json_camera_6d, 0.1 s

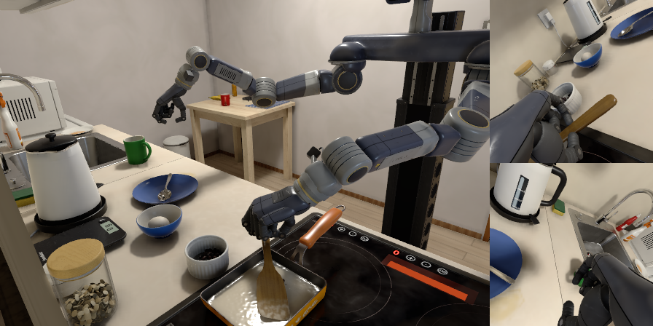R -252 -134 1103, 6 91 41, -99 9 -7, 16, tips 17 25 106, 17 69 108, 6 44 74, -10 40 66, -21 39 59. L 40 159 670, -14 88 45, 99 11 9, 4, tips 18 -33 106, 20 -59 108, 7 -45 63, -10 -43 56, -22 -42 51. Camera 447, -6 -92 -38
{"right": {"position": [-0.252, -0.134, 1.103], "rotation": [0.098, 0.399, -0.911, -0.993, 0.094, -0.066], "gripper": 0.016, "thumb": [0.017, 0.025, 0.106], "index": [0.017, 0.069, 0.108], "middle": [0.006, 0.044, 0.074], "ring": [-0.010, 0.040, 0.066], "little": [-0.021, 0.039, 0.059]}, "left": {"position": [0.040, 0.159, 0.670], "rotation": [-0.026, -0.459, 0.888, 0.990, 0.110, 0.086], "gripper": 0.004, "thumb": [0.018, -0.033, 0.106], "index": [0.020, -0.059, 0.108], "middle": [0.007, -0.045, 0.063], "ring": [-0.010, -0.043, 0.056], "little": [-0.022, -0.042, 0.051]}}

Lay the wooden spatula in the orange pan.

{"right": {"position": [-0.252, -0.134, 1.103], "rotation": [0.098, 0.399, -0.912, -0.993, 0.094, -0.066], "gripper": 0.016, "thumb": [0.017, 0.025, 0.106], "index": [0.017, 0.069, 0.108], "middle": [0.006, 0.044, 0.074], "ring": [-0.010, 0.040, 0.066], "little": [-0.022, 0.039, 0.059]}, "left": {"position": [0.040, 0.164, 0.672], "rotation": [-0.027, -0.449, 0.893, 0.991, 0.107, 0.084], "gripper": 0.000, "thumb": [0.019, -0.039, 0.104], "index": [0.021, -0.049, 0.102], "middle": [0.007, -0.044, 0.063], "ring": [-0.011, -0.044, 0.055], "little": [-0.021, -0.041, 0.051]}}
